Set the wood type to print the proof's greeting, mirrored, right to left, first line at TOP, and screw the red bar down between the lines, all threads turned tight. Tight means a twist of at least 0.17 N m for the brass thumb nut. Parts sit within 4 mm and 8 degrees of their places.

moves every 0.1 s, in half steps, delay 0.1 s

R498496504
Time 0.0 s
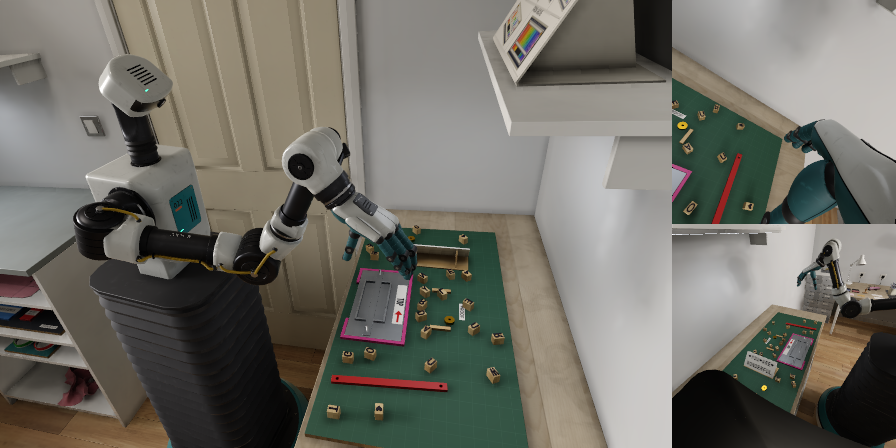C532 R506612399500600500593501464096t515488623i521606624m504606625r487607622l472604602e444626430

Rm500498500
Ri498500500m500481499r500489501l500498501
Ri496500500m500456485r500458494l502476507
Ri495500500m502445462r502437467l506446496
Rm502459456r503449447l507439468
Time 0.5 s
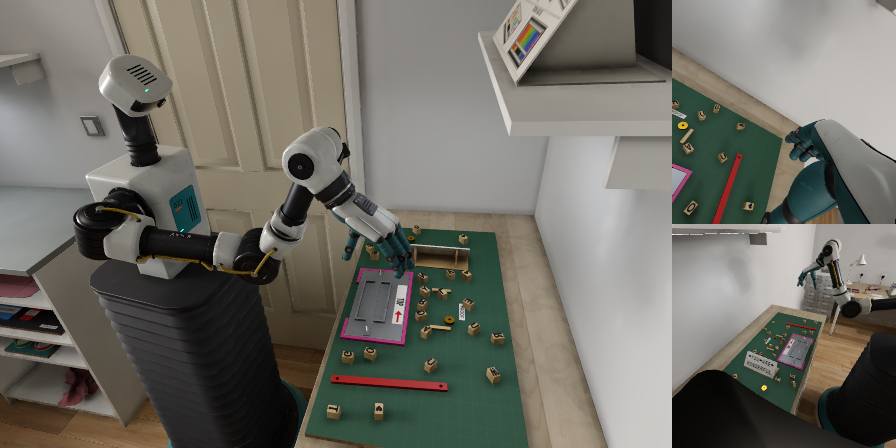C532 R506612399499600501593501464086t515488623i518605624m504573618r487578620l473589608e444626430

Ri498500500m502482469r502476456l505461455
Rr501496479l501489465
Rm500499493l500501483
Rr500500498
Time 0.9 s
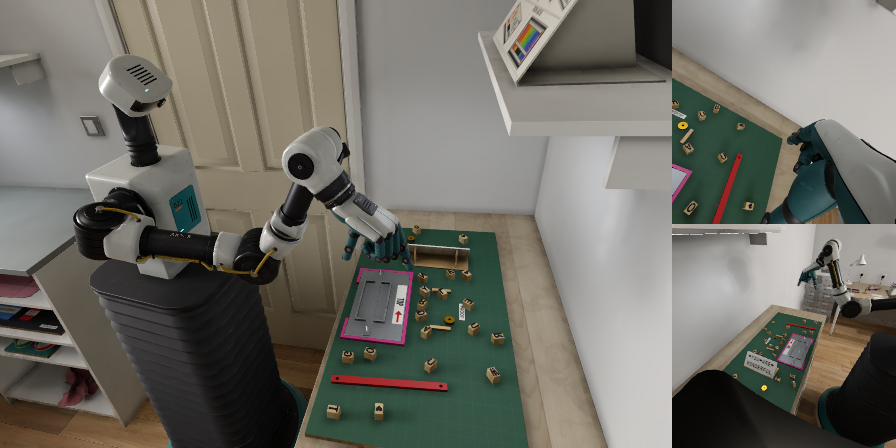C532 R505612399500600500593501464072t515488623i516605624m506544579r490539570l478539564e444626430

R498492502r500501496l501500497
R498480502e498484498
R498462502r500500498e496466498
R496446504r500500499e494450500
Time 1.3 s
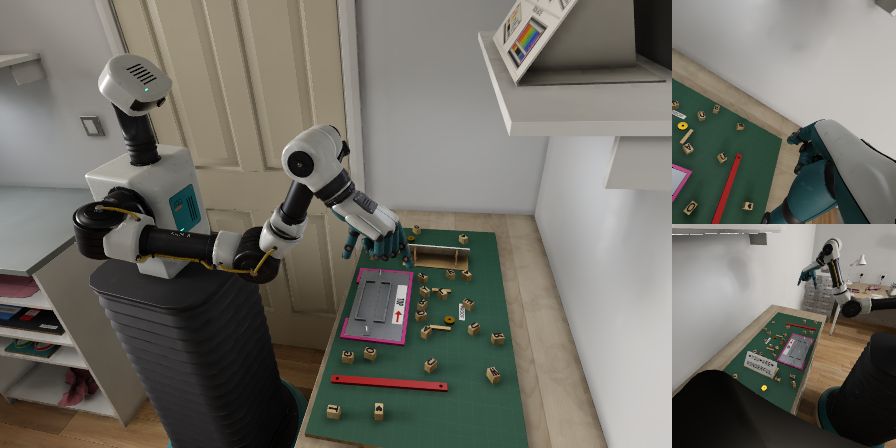C532 R506610399499600501593501464072t515488623i516605624m506544575r490540567l479539560e444625430

R496440504e494442498
R498442504e494442498
R500444502e494444498
R500452502e494452500
